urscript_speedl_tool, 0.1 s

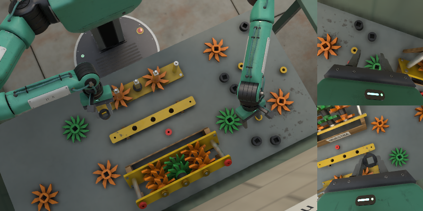R -195 1169 166, 15 86 -48, -96 1 -29, 40. L 401 1252 146, 29 86 -41, -83 2 -56, 57. Base. Camera 1367, 1 99 17, 100 -1 0

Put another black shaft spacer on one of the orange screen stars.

speedl(in_tool([-0.106, -0.116, -0.118, 0.00, 0.00, 0.00]), a=5) # right
rq_move(185) # right
speedl(in_tool([0.151, -0.117, 0.149, 0.00, 0.00, 0.00]), a=5) # left
rq_move(122) # left
set_base([0.000, 0.000, 0.00])
